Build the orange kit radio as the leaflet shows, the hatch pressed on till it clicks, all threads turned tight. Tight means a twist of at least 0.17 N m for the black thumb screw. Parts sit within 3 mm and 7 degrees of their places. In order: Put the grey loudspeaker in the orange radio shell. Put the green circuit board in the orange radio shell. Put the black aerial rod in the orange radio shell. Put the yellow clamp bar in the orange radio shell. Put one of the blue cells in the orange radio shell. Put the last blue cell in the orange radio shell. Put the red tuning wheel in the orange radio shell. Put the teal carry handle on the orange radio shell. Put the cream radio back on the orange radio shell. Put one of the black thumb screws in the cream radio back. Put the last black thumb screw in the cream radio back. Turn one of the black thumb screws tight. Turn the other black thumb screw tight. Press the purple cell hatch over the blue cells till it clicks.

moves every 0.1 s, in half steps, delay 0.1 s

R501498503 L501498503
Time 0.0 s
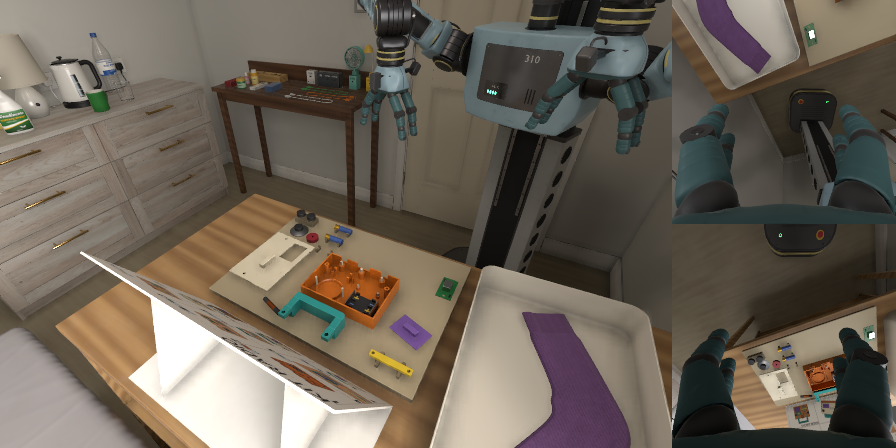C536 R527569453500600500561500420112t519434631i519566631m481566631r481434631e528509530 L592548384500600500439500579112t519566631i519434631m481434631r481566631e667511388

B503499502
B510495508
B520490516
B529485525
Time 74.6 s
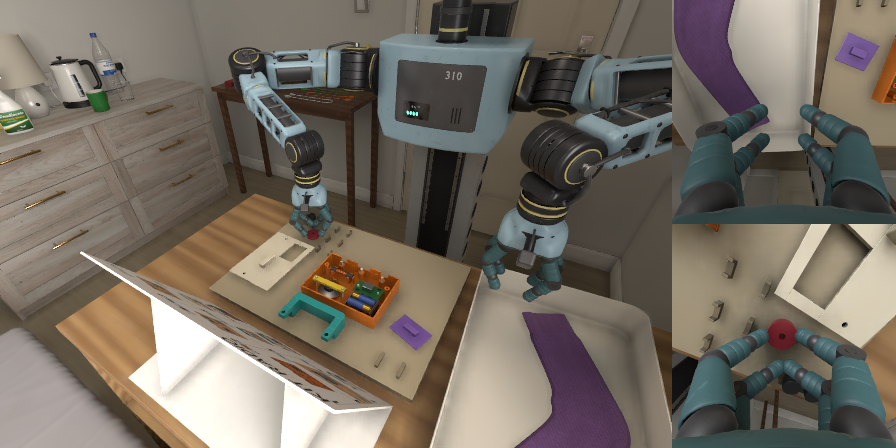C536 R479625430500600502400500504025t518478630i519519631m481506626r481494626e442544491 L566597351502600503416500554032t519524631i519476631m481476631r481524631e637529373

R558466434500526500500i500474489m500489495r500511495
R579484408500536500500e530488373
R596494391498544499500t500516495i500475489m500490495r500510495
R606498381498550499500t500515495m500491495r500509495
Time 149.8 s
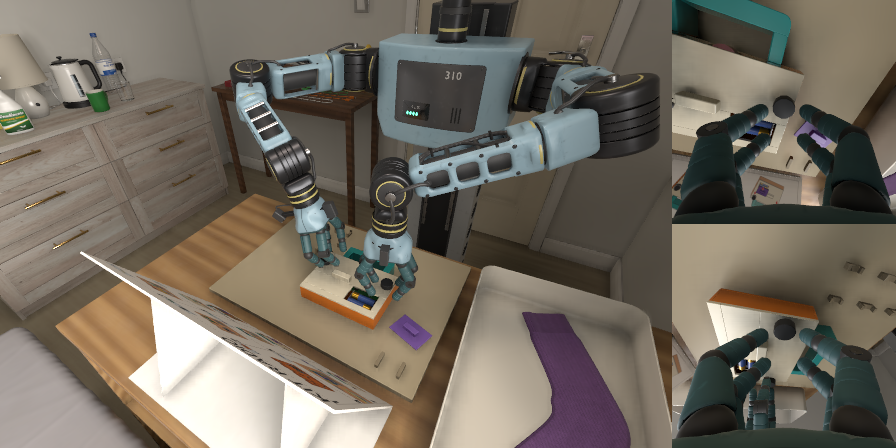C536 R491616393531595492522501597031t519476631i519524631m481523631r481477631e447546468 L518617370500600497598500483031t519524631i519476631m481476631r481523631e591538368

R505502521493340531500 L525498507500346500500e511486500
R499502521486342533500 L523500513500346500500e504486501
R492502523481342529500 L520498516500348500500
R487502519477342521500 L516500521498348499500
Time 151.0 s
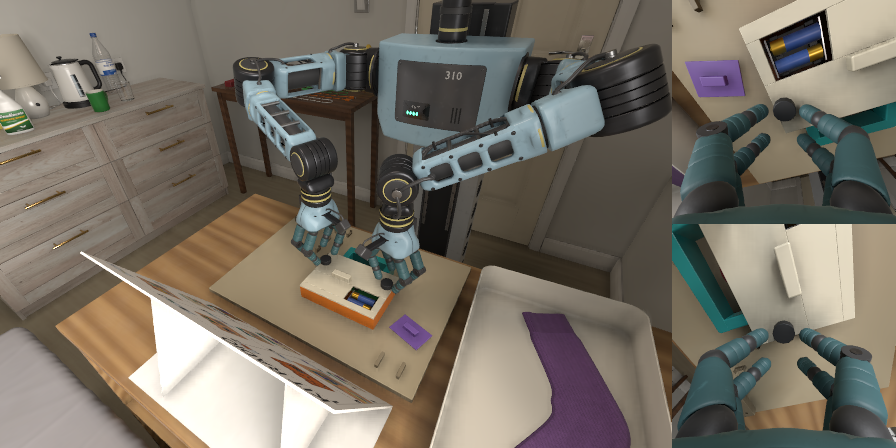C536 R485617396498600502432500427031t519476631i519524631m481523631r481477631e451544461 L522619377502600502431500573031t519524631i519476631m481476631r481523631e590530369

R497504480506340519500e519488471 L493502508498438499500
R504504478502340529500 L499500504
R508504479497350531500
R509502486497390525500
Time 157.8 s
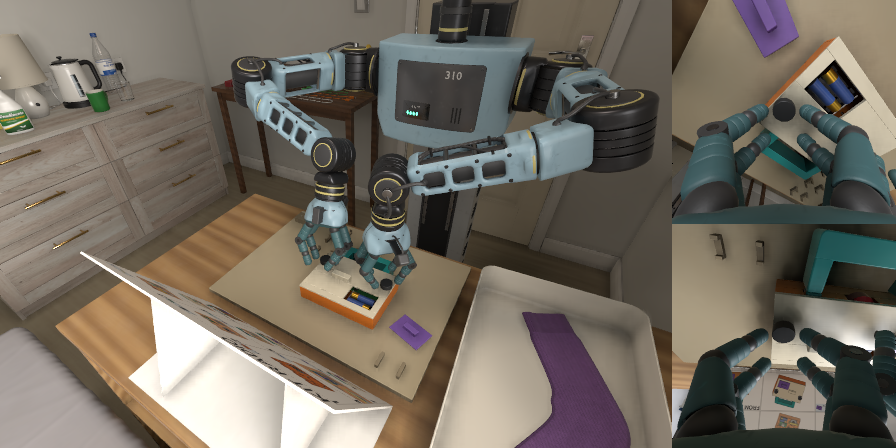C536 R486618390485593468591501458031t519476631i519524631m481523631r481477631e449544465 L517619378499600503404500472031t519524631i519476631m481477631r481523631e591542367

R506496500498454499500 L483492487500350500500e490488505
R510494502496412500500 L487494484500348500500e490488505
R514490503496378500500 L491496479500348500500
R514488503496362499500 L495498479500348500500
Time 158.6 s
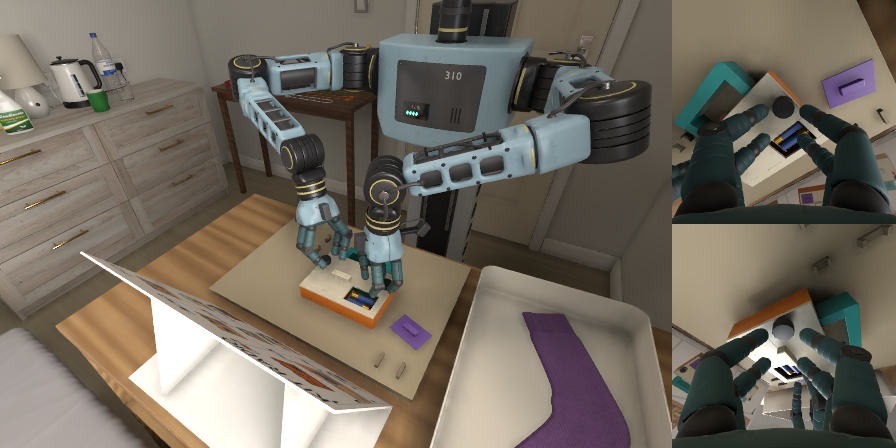C536 R490616391521593471581500558031t519476631i519524631m481523631r481477631e445545473 L514618372497600499535500406031t519524631i519476631m481476631r481523631e589540368

R512498513500350504500 L518500485500348500500e506486500
R513498516502350511500 L521498489500348500500e509488499
R511500517501350522500 L524498492500348500500e509488499
R508502518498350529500 L525498495500346500500e509488499
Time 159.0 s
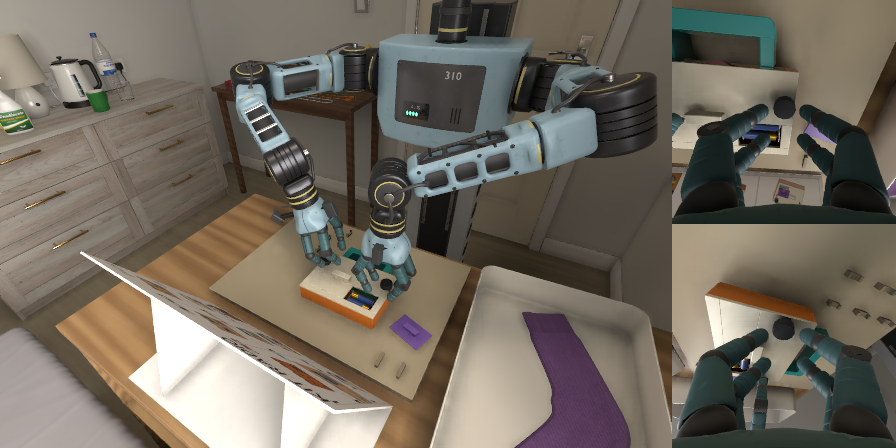C536 R492616393532595495514501599031t519476631i519524631m481523631r481477631e448547468 L517618370499600498593500463031t519524631i519476631m481476631r481523631e590537368

R503502520493352531500 L525498501500346500500e506486500
R499502521486352531500 L525500507502346501500e506486500
R492502521480352527500 L523498513500348500500e506486500
R489502519475352523500 L520500516500348500500e504486501
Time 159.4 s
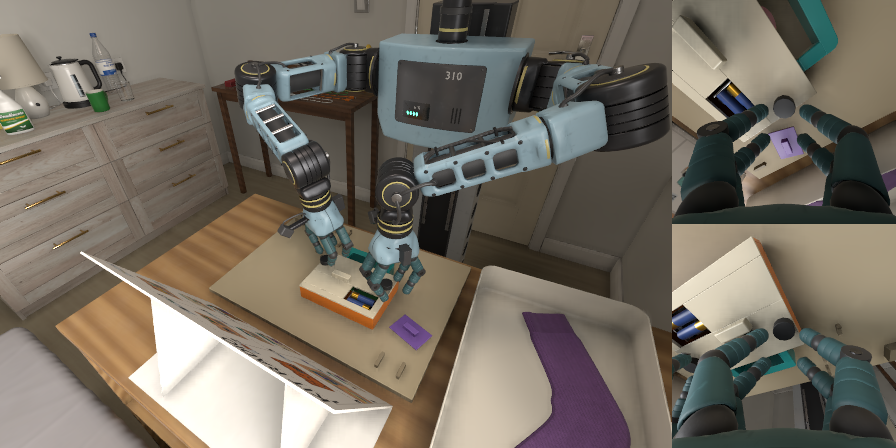C536 R491617396513599510438501578031t519476631i519524631m481523631r481477631e452546459 L521618370500600498590501544031t519524631i519476631m481476631r481523631e592535368

R484502513478352513500 L516500521500348500500e501486503
R479502509486352508500 L511498521500346500500e499486504
R477500504493352502500 L508500524502346501500e494488504
R479500499497352501500 L504502525502346501500e492488505
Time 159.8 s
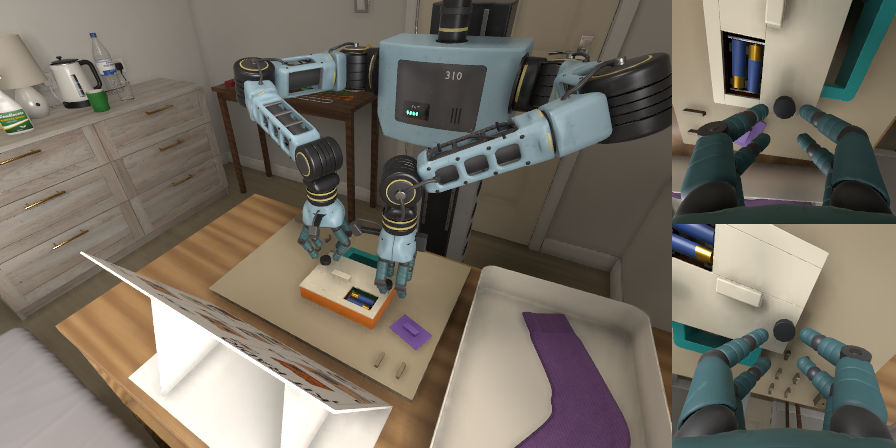C536 R488617398500600503400500509031t519476631i519524631m481523631r481477631e451544461 L523618373502600499528500596031t519524631i519476631m481476631r481523631e592532368

R481498495500352500500 L497504525502348501500e485488507
R482500491500352500500 L494508523501348498500e482490508
R484500486500352500500 L490508522501348498500e477488511
R487502482501352503500 L487508519501354498500
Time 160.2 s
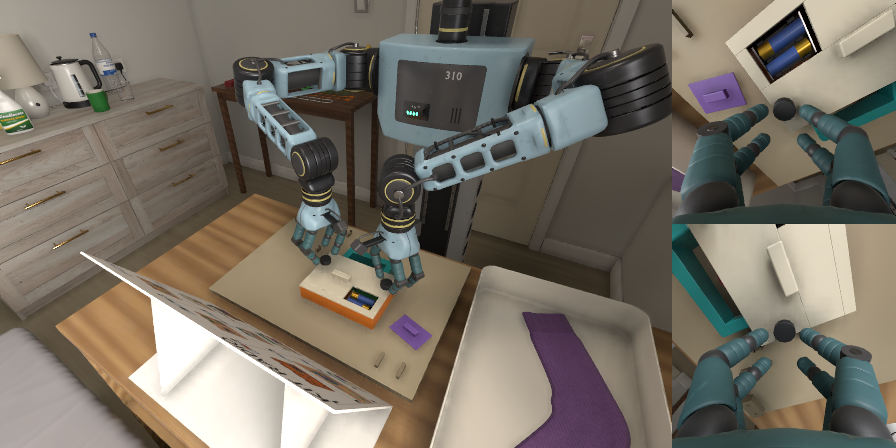C536 R485617397498600502425500434031t519476631i519524631m481523631r481477631e451544461 L522619377502600502448500585031t519524631i519476631m481476631r481523631e591530369

R492502480504352512500 L489506513500392500500
R499504480505352521500
R505504481500352530500
R509504482497360531500e513484481
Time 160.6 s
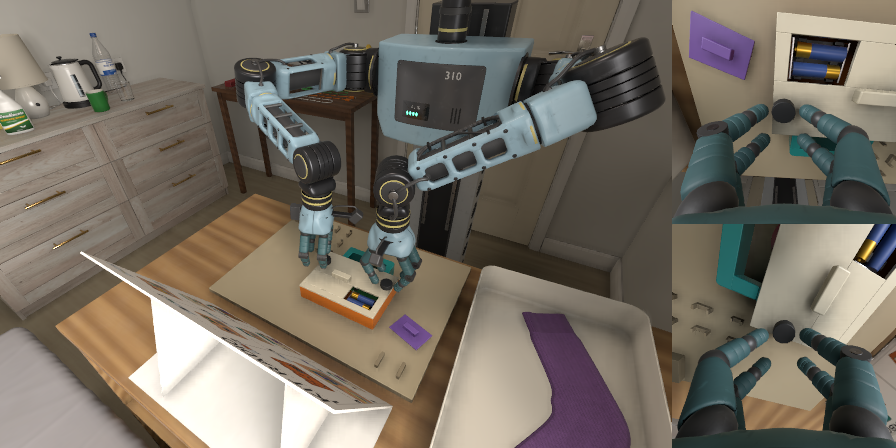C536 R483618394491600500496499400031t519476631i519524631m481523631r481477631e452544459 L521620378501600502411500545031t519524631i519476631m481476631r481523631e588529371

R509502488495398524500
R506500496497440514500
hold
R502498501
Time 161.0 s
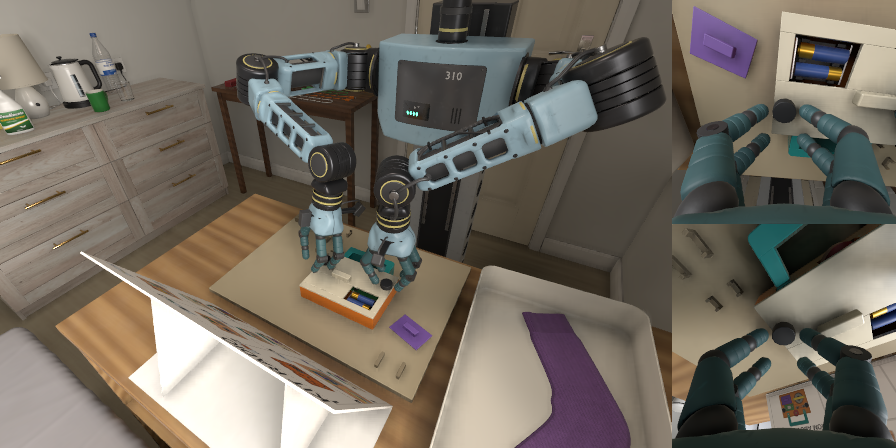C536 R484619392481598490548500412031t519476631i519524631m481523631r481477631e453542457 L521620378501600502410500543031t519524631i519476631m481476631r481523631e588529371

L502498501
hold
Rt500505500i500494500m500495500r500505500 Lt500494500i500507500m500505500r500494500
R501498503500502500500t500511500i500489500 Lt500498500i500503500m500502500r500498500
Rm500495500r500505500 Lt500493498i500511497m500510497r500490497
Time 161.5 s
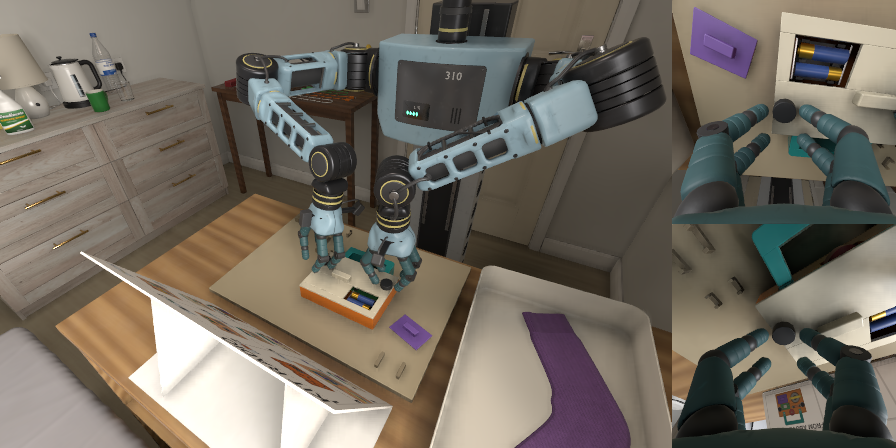C536 R484618391481598489550500413029t519477631i519523631m481522631r481478631e453541458 L521620378501600502410500543029t519522631i519477631m481477631r481522631e588529371

R499498502500504500500t500499500i500495500m500495500r500505500 L502498501500502500500t500494500i500506500m500504500r500495500
Ri500500499m500495500r500505500 L502496501t500498500i500502500
R500500500500504500500t500505499i500493498m500496499r500504499 L502496501500504500500t500501500i500499500m500502501r500498501
R499500502501510498500t500513497i500483494m500488495r500512495 Lm500503501r500497501
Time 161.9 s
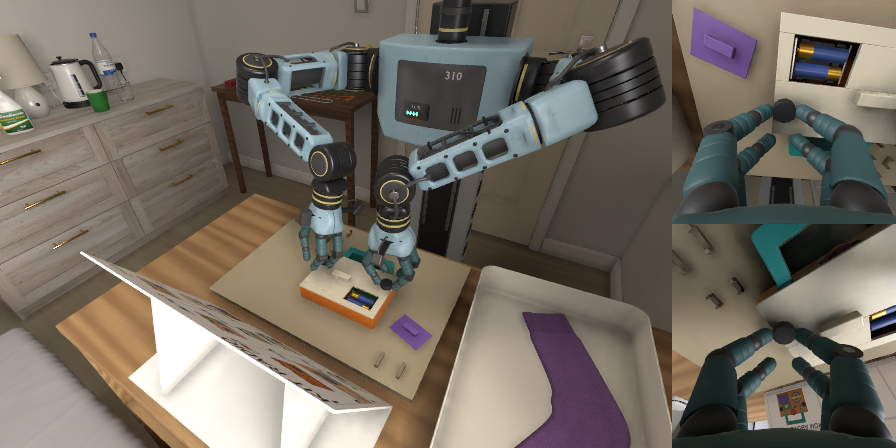C536 R484618391481598490549500413022t519481631i519519632m481516631r481484631e453541458 L521619378501600502410500544021t519519632i519481632m481483630r481516630e588529371

R497500508503544491500t500518494i500475490m500481491r500519491 Lm500504500
R496502511505584481500t500518492i500473487m500481490r500519490 L501498503500502500500t500492498i500511497m500507498r500492497
R496502516503616474500m500488493r500512493 Lt500486495i500520492m500515493r500484492
R497502520500634470500t500517493m500489494r500511494 L502500501500508500500t500483494i500526489m500520490r500480489
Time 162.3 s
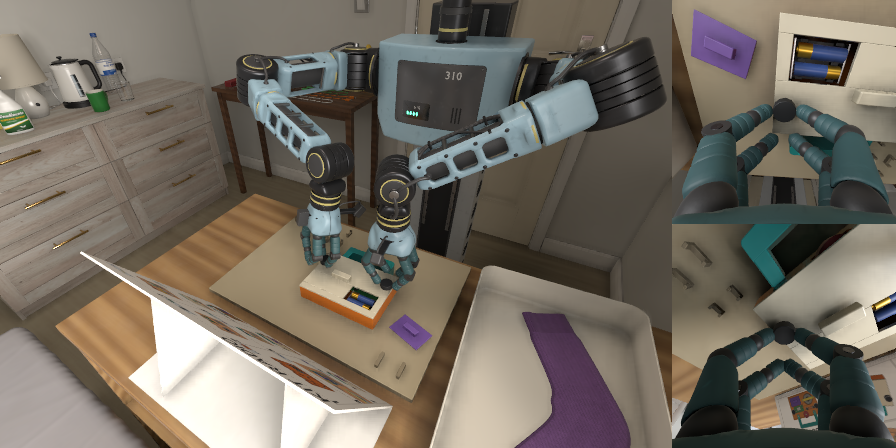C536 R484619392484599494531500405018t519484631i519518632m481506627r481494627e453542457 L521619378501600502411500545021t519519631i519481631m481487630r481512631e588529371

R502502522498642478500e486512520 L507500498500542500500m500515492e498504499
R507500522497644486500e489504517 L511498493500584500500t500484494i500526488m500513493r500487493
R512500519498646493500 L515498488500620500500
R516498519499646497500 L515500482500640500500
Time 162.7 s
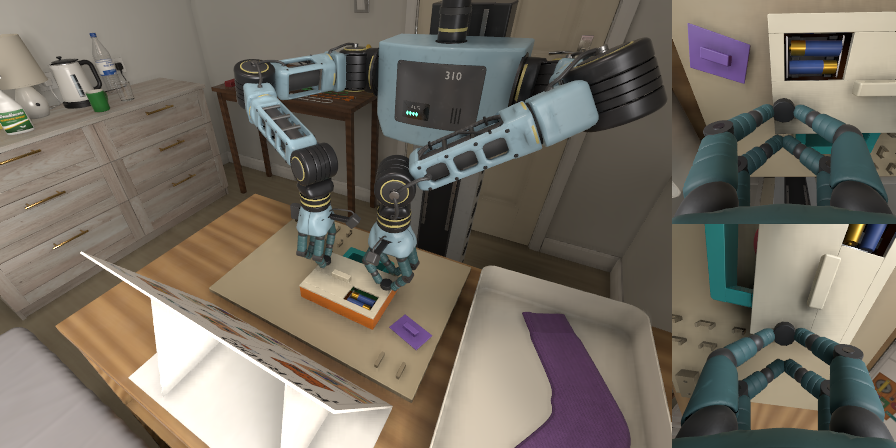C536 R484619395496600501458500409018t519484631i519518631m481506627r481494627e451545460 L521619378502600502420500560018t519517630i519483631m481494628r481505627e588529370

R520498516500646500500 L512500479499648502500
R522498510500646500500 L506500477499652502500e512520492
R523498506500646500500 L502500477500652500500e507520494
R523498502500646500500 L498498478500652500500e501516496
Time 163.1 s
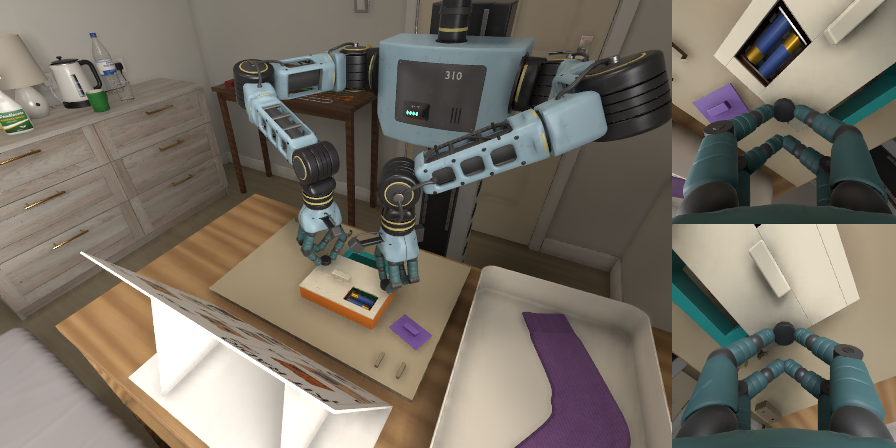C536 R486619398499600503406500466018t519484631i519518631m481506627r481494627e451545461 L523619375502600501485500599018t519517630i519483631m481494628r481505627e591532369

R522496498510648497500 L492498480500652500500e499516497
R520496492518648492500 L489498483500652500500e499518497
R516494487523646485500 L484500486499652502500e494520498
R512494485523646479500 L483500489500652500500e492520499
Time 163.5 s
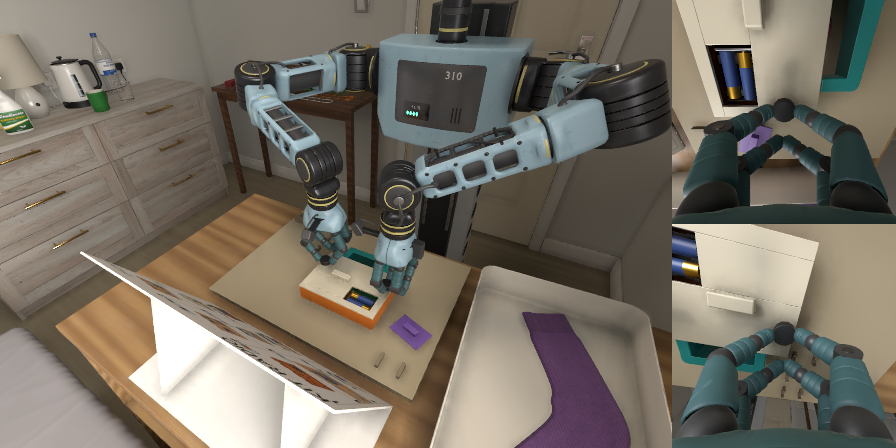C536 R490619398504600506410500544018t519483631i519517631m481506627r481494627e452546459 L522619371502600499563500578018t519517630i519483631m481494628r481505627e592534368

R508494484519646473500 L481498495500654500500e489518500
R504494484515638471500 L479498499500646500500e487516501
R502494488508602477500 L485498501500608500500e493508502
R500496494 Le493504502
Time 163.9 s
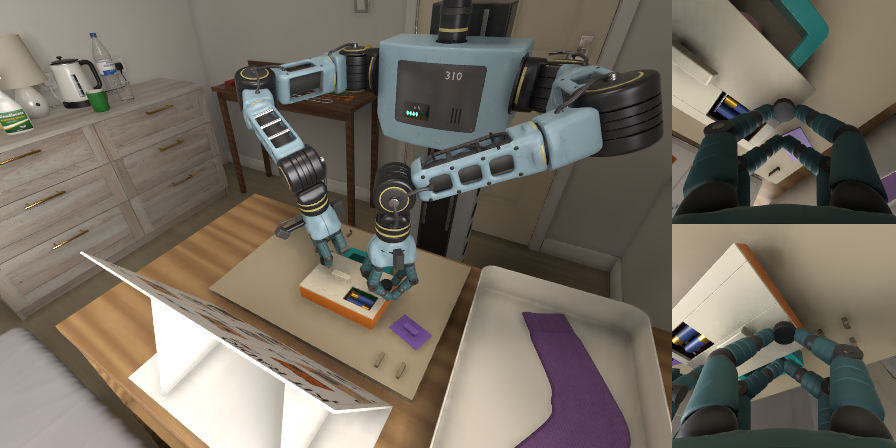C536 R492618395523597507468501595018t519483631i519517631m481506627r481494627e451548461 L519619370500600498600500506018t519517630i519483631m481494628r481505627e590537368

hold
R502498501501508498500
hold
hold
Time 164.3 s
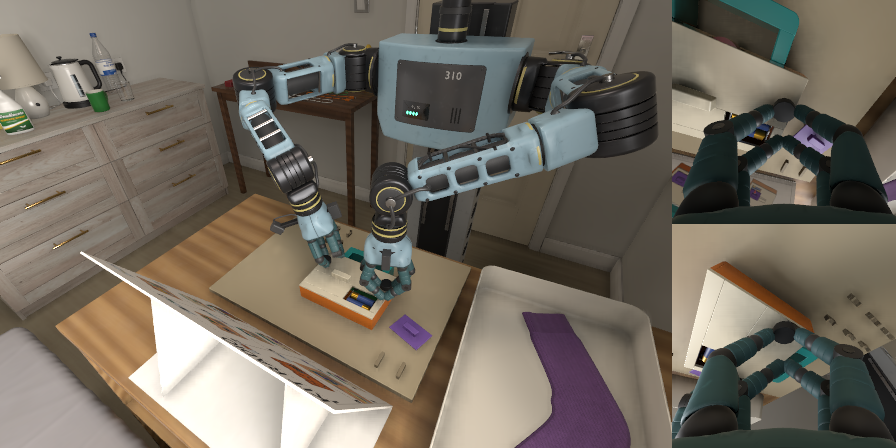C536 R492618394530595502493500600018t519484631i519518631m481506627r481494627e450549463 L518619369500600498598500480018t519517630i519483631m481494628r481505627e590537368

Rt500520491i500468484m500484491r500516491 Lt500481492i500530485m500517490r500483490
R500498500498506499500t500530483i500457470m500472479r500528479 L501498503500508500500t500472485i500542471m500530478r500471478
R499496497498534493500t500532480i500453465m500469475r500531475 L497498503500534500500t500469482i500545466m500533473r500468473
R498496495499564487500t500533480i500453463m500468474r500532474 L492498505499564502500t500468482i500546466r500468473
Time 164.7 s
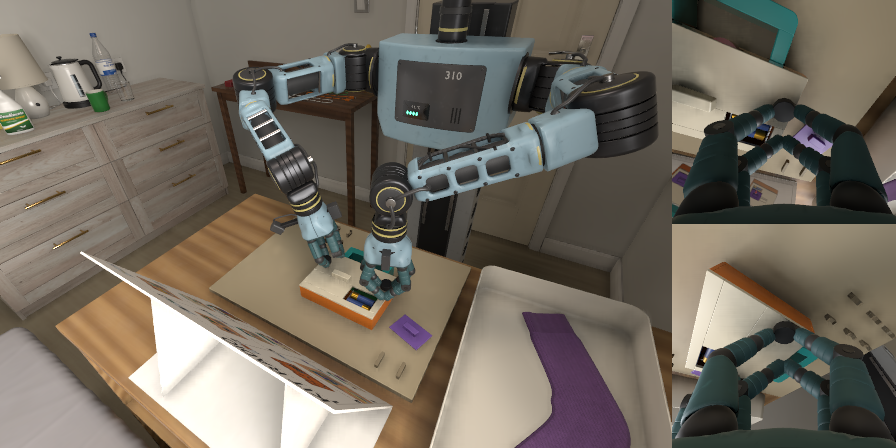C536 R492618394530595502495500600017t519484631i519517631m481505627r481495627e450549463 L518619369500600498597500477017t519517630i519483631m481494627r481504627e590537368

R496496494497588486500e480498542 L488498508499588502500i500546465m500533473
R496496492497600490500 L488498510500600500500r500468473
R496496492498604495500 L489498513500606500500
R496496492497600497500 L491500514500602500500
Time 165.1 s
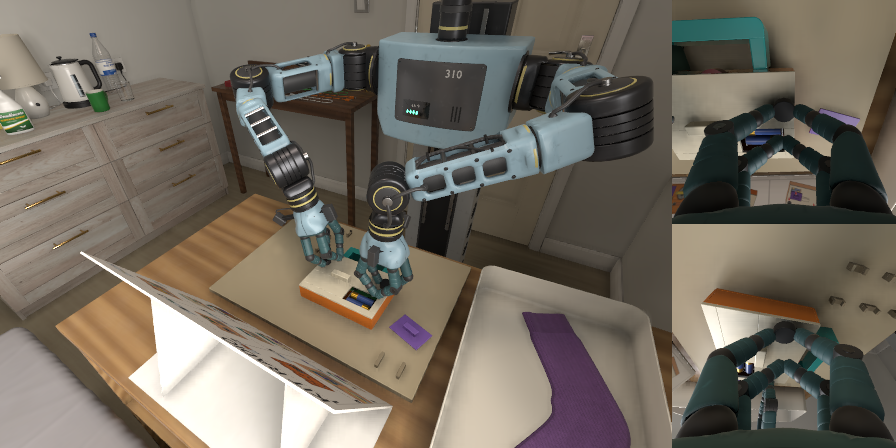C536 R491618392533593486540500592017t519485630i519517631m481505627r481495627e447549469 L516619370498600498578500437017t519516630i519483631m481494627r481504627e589538368

R498496495499574497500 L496500511500576500500
hold
L500498504
R502498501
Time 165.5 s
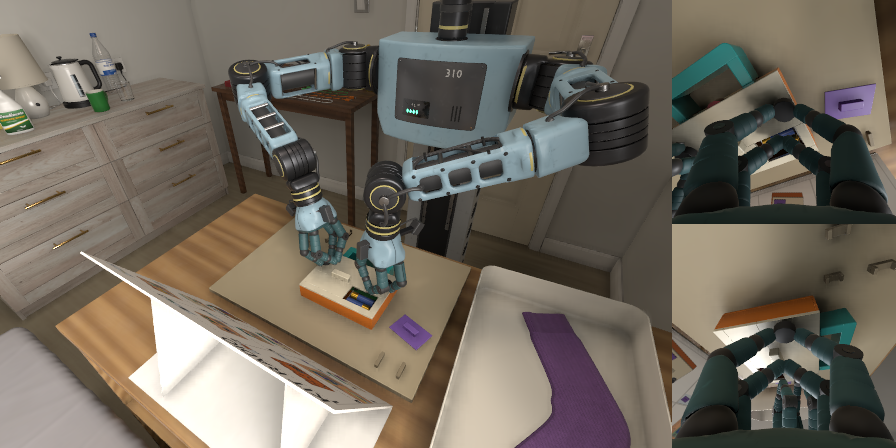C536 R491618391526593474571500570017t519485630i519517631m481505627r481495627e445547473 L514620372498600499548500412017t520516630i519483631m481494627r481504627e589540368

hold
hold
R500498500499532502500 L500498506500526500500
R497498497499564502500 L498498510500552500500
